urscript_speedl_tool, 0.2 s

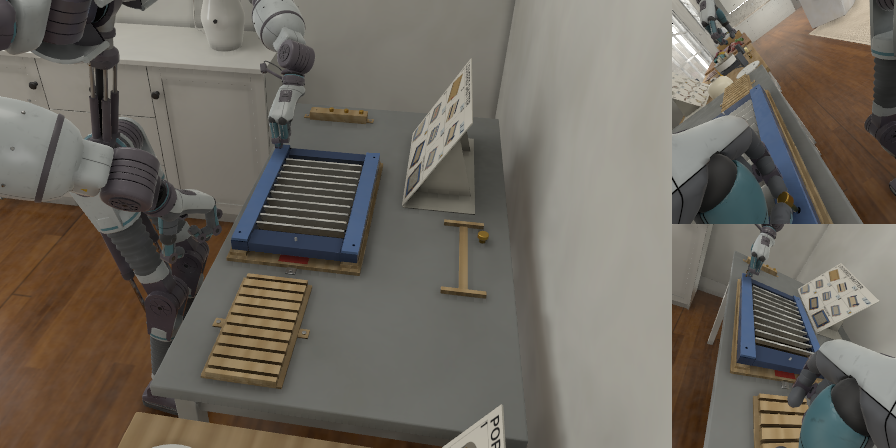R -271 744 934, 0 100 0, 61 0 79, 29, tips 24 24 134, 24 93 136, 9 55 93. L -149 866 1566, 1 100 -4, 18 4 98, 0, tips 24 -43 133, 27 -70 136, 9 -56 78. Base. Camera 1736, 0 59 81, 100 0 0

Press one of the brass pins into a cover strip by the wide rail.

speedl(in_tool([0.000, 0.000, 0.000, 0.00, 0.00, 0.00]), a=5) # right
rq_move(192) # right
set_thumb([0.000, 0.000, 0.000]) # right
set_index([0.000, 0.000, 0.000]) # right
set_middle([0.000, 0.000, 0.000]) # right
speedl(in_tool([-0.001, -0.002, 0.001, 0.00, 0.00, 0.00]), a=5) # left
rq_move(255) # left
set_thumb([-0.001, 0.005, 0.001]) # left
set_index([-0.001, -0.005, 0.001]) # left
set_middle([0.000, 0.000, 0.000]) # left
set_base([0.000, 0.000, 0.00])
